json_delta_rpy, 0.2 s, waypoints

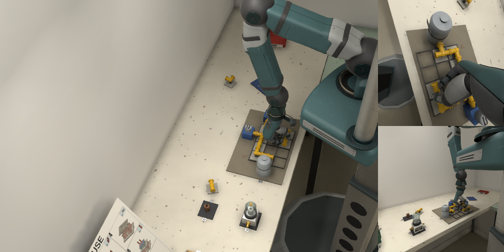R 253 84 836, -34 -49 -80, 46 66 -60, 5, tips 15 32 124, 16 60 126, 7 45 65. Base. Camera -383 1043 2315, 50 -40 -77, -71 -70 -9

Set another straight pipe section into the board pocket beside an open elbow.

{"arm": {"position": {"x": 0.0, "y": 0.1, "z": 0.1}, "grip": 0.00, "thumb": {"thumb_x": 0.5, "thumb_y": 2.5, "thumb_z": -0.5}, "index": {"index_x": 0.5, "index_y": -2.5, "index_z": -0.5}, "middle": {"middle_x": 0.0, "middle_y": 0.0, "middle_z": -0.2}}}
